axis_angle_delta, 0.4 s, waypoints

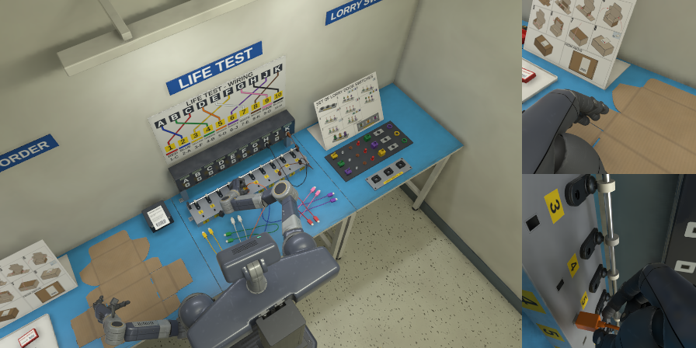R 631 -270 82, -1 -77 -64, 100 -1 0, 5, tips 15 32 124, 15 62 125, 7 43 75, -10 40 66, -21 39 60. L 408 500 180, 49 -42 -77, -65 -76 0, 96, tips 15 12 123, 21 -106 124, 4 -106 125, -13 -107 122, -28 -104 102. Base. Camera -353 154 1855, 48 -25 -84, -53 -85 -5

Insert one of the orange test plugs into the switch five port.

right position: -0.1 0.0 -0.1; rotation: 0.08 -0.80 0.59 0.1; gripper: 0.0; thumb: 0.0 0.4 0.0; index: 0.1 -0.8 0.0; middle: 0.0 0.0 0.0; ring: 0.0 0.0 0.0; little: 0.0 0.0 -0.1
left position: 0.0 -0.1 0.0
base: 0.0 0.0 0.0
